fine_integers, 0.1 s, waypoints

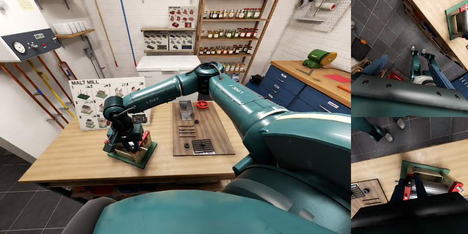R 422 -36 135, 0 0 -100, 46 89 0, 26. L 298 271 367, 0 0 -100, 0 -100 0, 110. Base. Head -32 43. Camera 99 -44 562, 62 -39 -68, -53 -85 0
42171,-3606,13506,-7466,-30478,27,2623,29766,27141,36740,-31404,-26,53,11000,0,0,0,-5559,7486

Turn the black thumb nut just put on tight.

42180,-3547,13530,-19628,-24616,34,0,29865,27056,36718,-31425,-14,-4,11000,-55,-12,2,-5531,7483
